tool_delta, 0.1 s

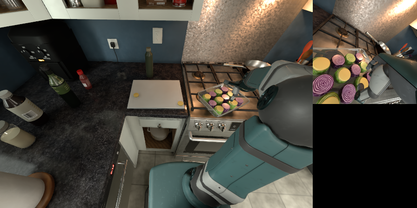R 438 488 469, 0 100 0, 56 0 83, 32, tips 16 15 108, 16 79 109, 6 44 74. Base. Head 0 50. Camera 1539, 0 77 64, 100 0 0

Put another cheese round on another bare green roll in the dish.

R550480501501501489501t499500500i500500500m500500500 B500500500
